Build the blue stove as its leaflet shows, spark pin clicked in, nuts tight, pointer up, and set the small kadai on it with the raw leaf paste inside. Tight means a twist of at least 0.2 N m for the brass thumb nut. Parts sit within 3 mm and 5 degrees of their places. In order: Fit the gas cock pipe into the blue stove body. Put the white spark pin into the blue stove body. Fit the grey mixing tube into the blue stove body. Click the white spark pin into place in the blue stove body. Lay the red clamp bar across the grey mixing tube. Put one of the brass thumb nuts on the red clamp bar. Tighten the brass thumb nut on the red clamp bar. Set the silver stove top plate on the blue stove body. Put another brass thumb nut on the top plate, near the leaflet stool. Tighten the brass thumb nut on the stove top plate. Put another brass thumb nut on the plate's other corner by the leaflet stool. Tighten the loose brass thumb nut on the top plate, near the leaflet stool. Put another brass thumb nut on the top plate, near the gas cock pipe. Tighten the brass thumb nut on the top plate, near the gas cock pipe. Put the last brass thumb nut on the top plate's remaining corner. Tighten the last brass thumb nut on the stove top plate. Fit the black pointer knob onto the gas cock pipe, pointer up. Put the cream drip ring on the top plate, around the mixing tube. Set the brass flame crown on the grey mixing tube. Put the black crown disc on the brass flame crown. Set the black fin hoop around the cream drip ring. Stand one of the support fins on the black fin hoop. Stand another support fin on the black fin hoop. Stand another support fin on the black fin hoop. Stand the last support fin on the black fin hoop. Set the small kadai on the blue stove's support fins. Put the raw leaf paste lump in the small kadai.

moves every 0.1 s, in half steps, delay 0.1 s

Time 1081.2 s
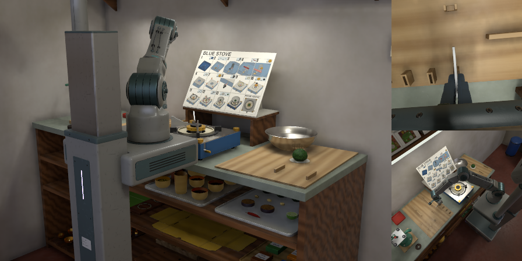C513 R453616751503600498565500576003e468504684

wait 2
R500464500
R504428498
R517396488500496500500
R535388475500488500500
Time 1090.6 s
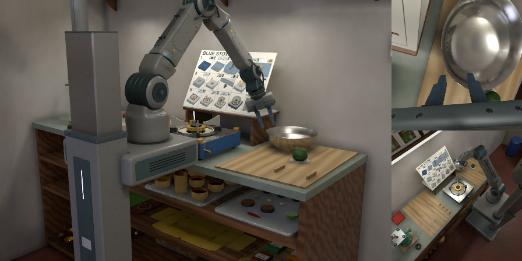C513 R576600684532595502590471468036e503482651

R564504448536562543500
R567504448538564544500e590536415
R567504448536564543500e582544420
R568502449536562543500e576552421
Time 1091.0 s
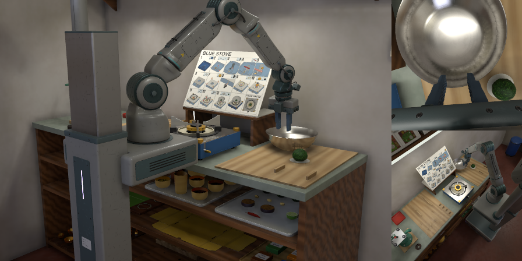C513 R590601673506598518569509428036e523488633

R568502449536562543500
R563500455533556537500
R553500465526546531500
R532498478516528518500
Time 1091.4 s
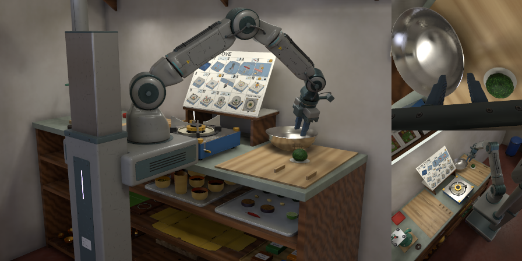C513 R603601663491590542527543414036e537499617

R513500493507510507500
hold
hold
hold
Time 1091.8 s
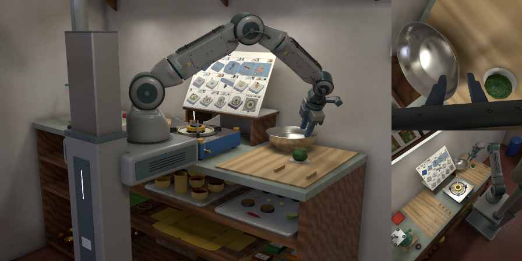C513 R606601661490587547518549414036e541503613

hold
hold
R497500500
hold
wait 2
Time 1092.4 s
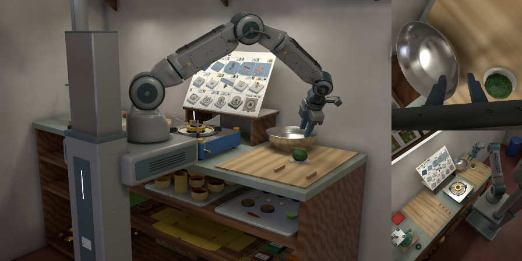C513 R606601661490587547518548414036e540502613

R502524510
R500546520
R496556527
R495550526
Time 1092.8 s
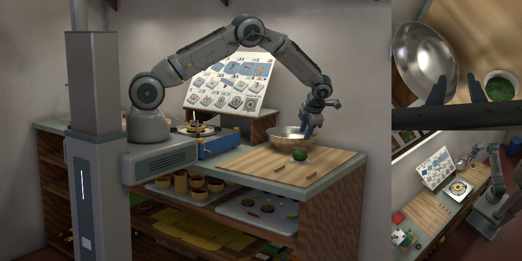C513 R606606663490587547518548414036e542505614

R493546524
R496544524
R496532518
R499518510
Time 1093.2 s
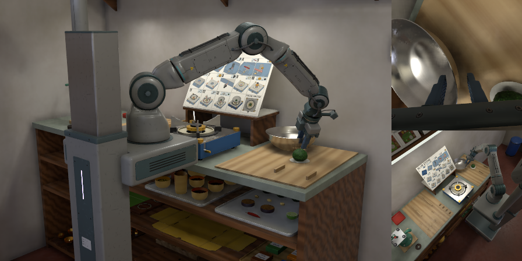C513 R605616668490587547518548414036e545511617

hold
R500502500
R500500500500500500464
hold
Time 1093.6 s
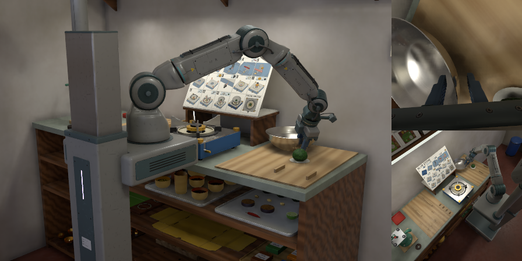C513 R605618670490587547518548414036e545513618

hold
hold
hold
hold
R500490500
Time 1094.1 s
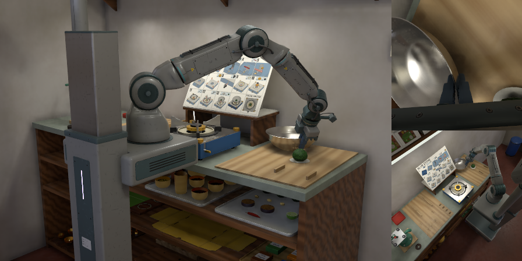C513 R605618670490588547518548414005e545513618

R499476499
R494454497
R490442490
R493454490
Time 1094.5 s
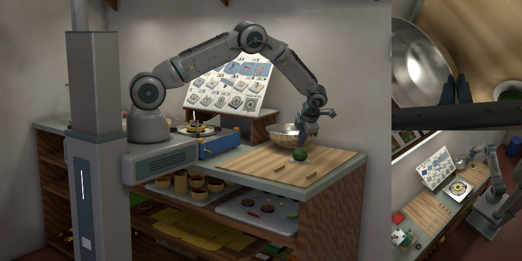C513 R604613669490588546518547414005e544510618

hold
hold
hold
R500462500504500501500
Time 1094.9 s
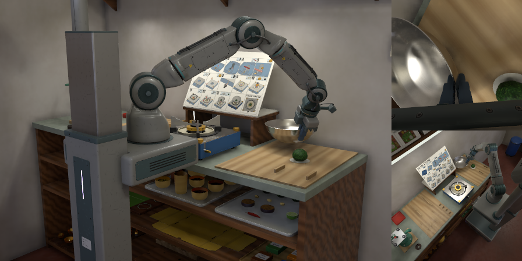C513 R603609668490588546518547414005e542506617

R497430497
R485408483504498501500
R467414465503494500500
R451434444503490500500
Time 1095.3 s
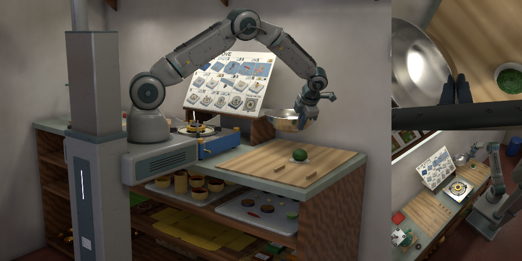C513 R601596666489588547519548414005e538499616

R433460431503486500500
R419480431503484503500
R408486445503484503500
R399482475501482501500
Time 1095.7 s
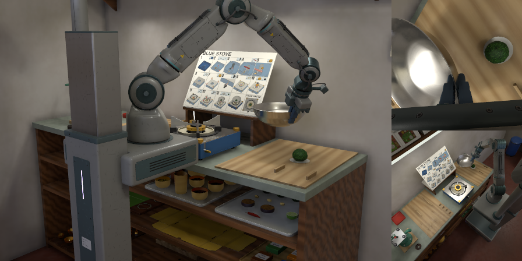C513 R587588653485588546528548417005e529486608

R394478504503482500500
R396474531501482501500
R399472545503484503500
R402472550503484503500
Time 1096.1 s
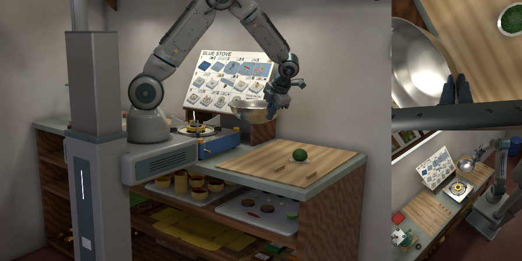C513 R566584654480588543538547421005e517476606

R403472549503486503500
R405470550501486501500
R406470549501486501500
R405472550503484503500
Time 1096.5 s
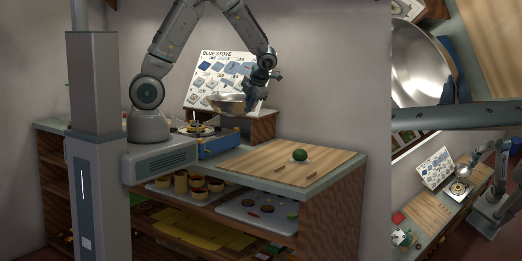C513 R546579665476588541546547425005e505468610

R405472547503484503500
R406474549503484503500
R406482549501486501500
R416514544501488501500
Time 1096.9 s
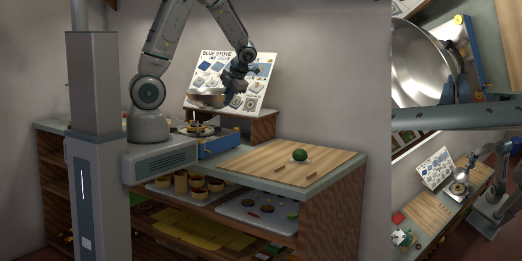C513 R526574675471588538554547430005e494463612

R431544534503488503500
R459562519
R483558509503496503500
R496536502
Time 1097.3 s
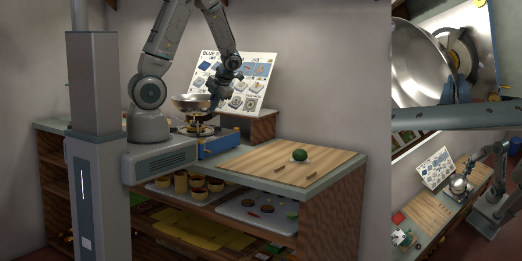C513 R514584682469588536558547434005e495464617

R499512499
hold
hold
hold
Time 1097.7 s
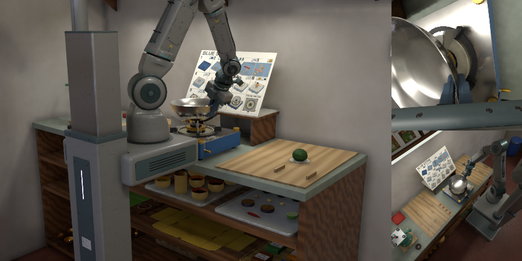C513 R514587682469588536559547434005e499466618

R500496500503500503500
R500502500
R501510501
R500514503
R500512503503500503500
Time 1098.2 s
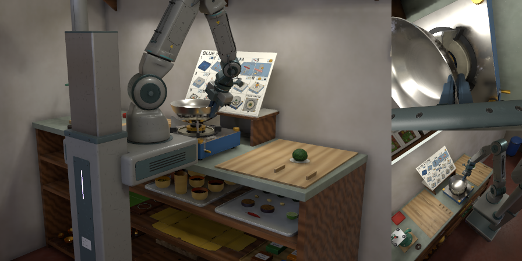C513 R514589682469588536558548434005e500467618

R500508500
R501506499
R499504499
hold
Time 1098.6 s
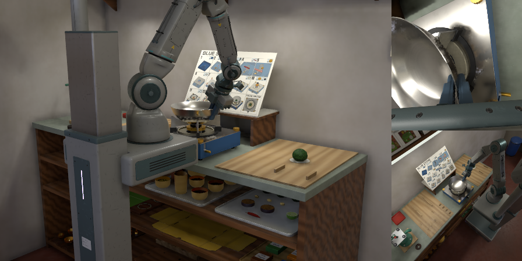C513 R514591682468588536558548435005e502468619

hold
hold
R499502501499500499516
hold
hold
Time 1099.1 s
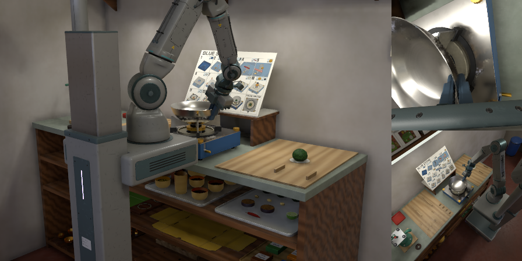C513 R514591682468588537558548434009e503468619

R501500499
R507484493
R515458484
R526434475
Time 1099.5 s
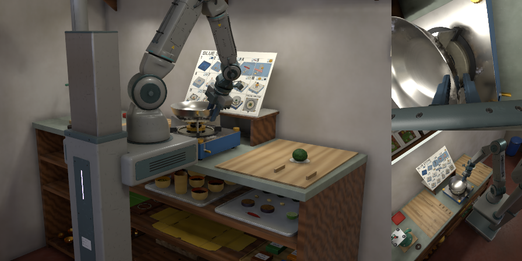C513 R515590682468588536558548434021e502468619

R535420470497500500500
R557442466493502496540
R588494460489502492540
R609536455486504489540
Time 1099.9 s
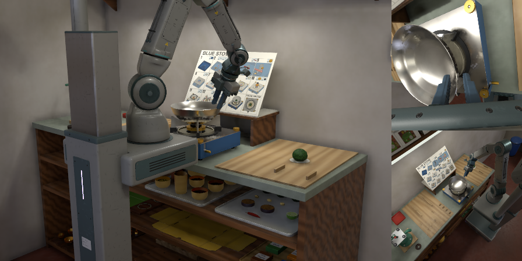C513 R522576676470589535559546433031e492463614

R618552452484504488500
R615550452483504486500
R616548454483504486500
R619550454483504486500
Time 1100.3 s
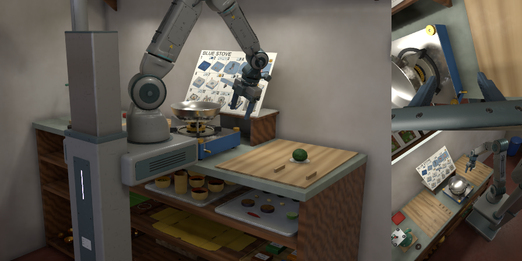C513 R545585666478594525560533427071e505469616

R618550452481504485500
R616548451483506483500
R618548452484506485500
R618548452483504486500
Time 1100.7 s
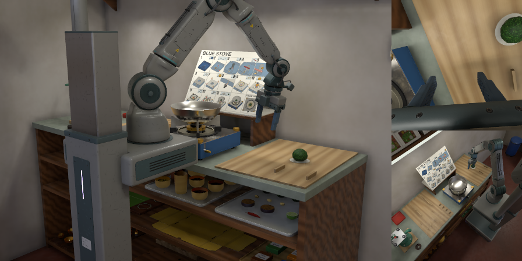C513 R570595656488598514560518422071e517478620

R616550454483504486500
R598548461486504486500
R569546472490502490500
R538534486496500493500
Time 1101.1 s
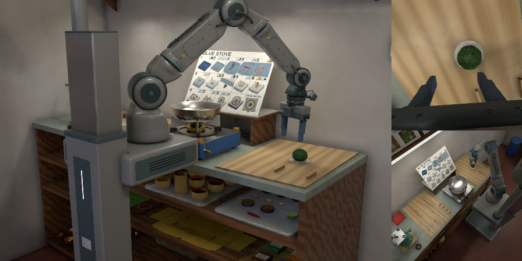C513 R593605646497600503558504419071e529490624

R514518497498500496500
hold
hold
hold
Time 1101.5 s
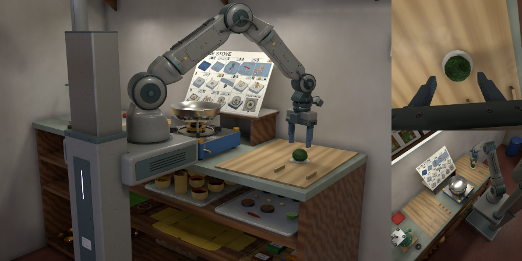C513 R597609644500600500558500419071e532494625

R503526500
R506550500
R504556501
R501542501
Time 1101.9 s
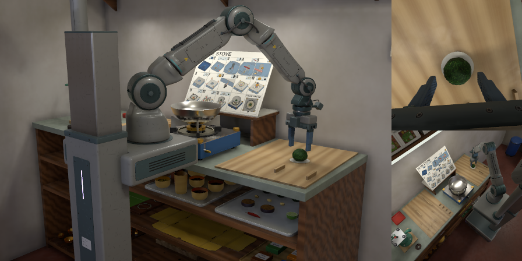C513 R598614644500600500558500419071e534498626

R500528500
R500518500
R500508500
R500502500
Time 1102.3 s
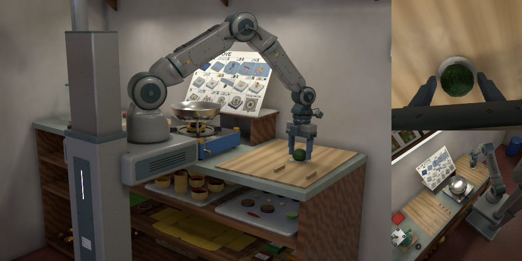C513 R598621644500600500558500419071e537502626

hold
R500500500500500500494
hold
R500500500500502500494
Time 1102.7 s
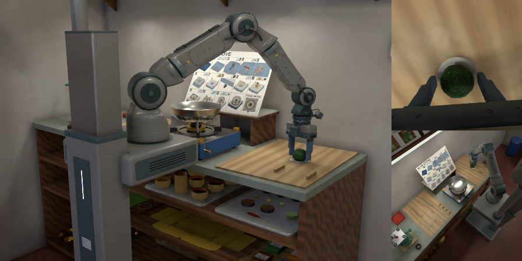C513 R598621644500600500558500419065e537502626

hold
R500500500500500500494
hold
R500498500500500500494
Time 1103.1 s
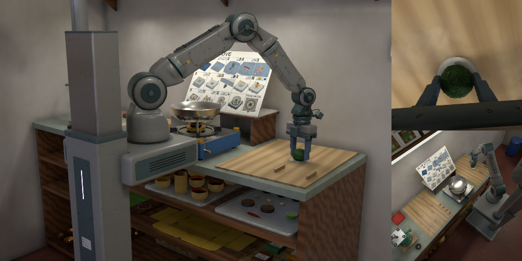C513 R598621644500600500558500418055e537502626

hold
hold
R500500500
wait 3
R500464500
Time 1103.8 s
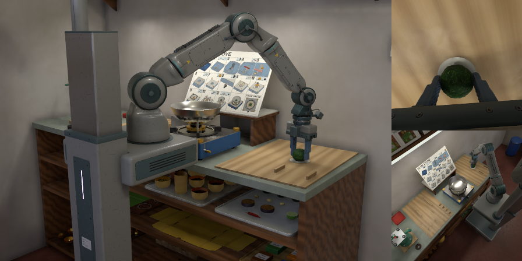C513 R598621644500600500558500418055e537502626

R494428503
R465404519
R430406538
R408408550
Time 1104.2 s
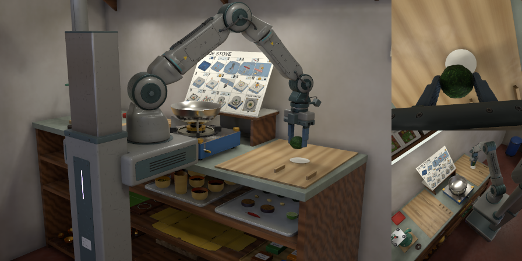C513 R594607647500600501558500418055e531494626

R399414553
R395422555
R391430559
R387438560
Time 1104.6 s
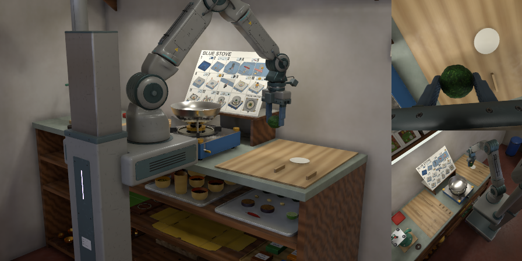C513 R573590658500600500558500418055e513477628

R385446562
R384452563
R383454565
R381454563500502500500
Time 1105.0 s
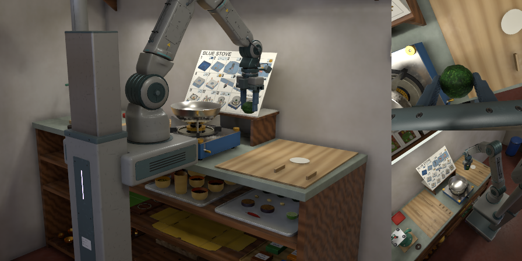C513 R549579671500600500558500418055e496467629

R383456562
R381464563
R380476565
R378490566
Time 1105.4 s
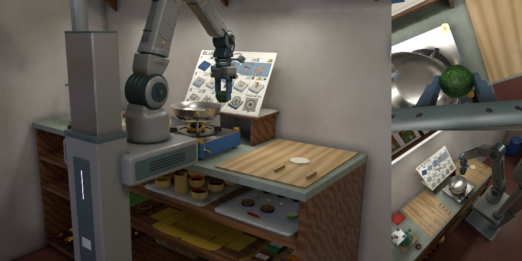C513 R524571684501600501557500418055e481462627

R383500565
R406512552
R438520532
R471514516
